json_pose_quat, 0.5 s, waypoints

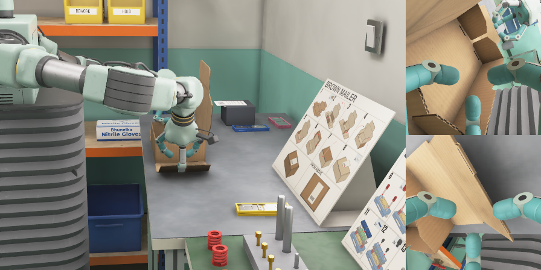R 475 -130 799, 4 45 -89, -90 -38 -23, 42, tips 0 -28 132, 26 16 130, -25 14 133. L 515 179 843, 2 -95 -32, 0 -32 95, 33, tips 0 25 132, 21 -13 133, -21 -13 133. Base. Camera 215 -1595 1288, 21 94 -27, 98 -21 2
{"right": {"position": [0.475, -0.130, 0.799], "rotation": [0.207, -0.824, 0.517, 0.108], "gripper": 0.042, "thumb": [0.000, -0.028, 0.132], "index": [0.026, 0.016, 0.130], "middle": [-0.025, 0.014, 0.133]}, "left": {"position": [0.515, 0.179, 0.843], "rotation": [0.581, 0.814, 0.004, 0.008], "gripper": 0.033, "thumb": [0.000, 0.025, 0.132], "index": [0.021, -0.013, 0.133], "middle": [-0.021, -0.013, 0.133]}, "base": [0.000, 0.000, 0.000]}

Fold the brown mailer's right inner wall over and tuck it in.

{"right": {"position": [0.478, -0.086, 0.800], "rotation": [0.162, -0.834, 0.521, 0.085], "gripper": 0.034, "index": [0.018, 0.009, 0.133]}, "left": {"position": [0.515, 0.180, 0.835], "rotation": [0.588, 0.809, 0.007, 0.002], "gripper": 0.043, "index": [0.024, -0.023, 0.134], "middle": [-0.022, -0.018, 0.133]}, "base": [0.000, 0.000, 0.001]}
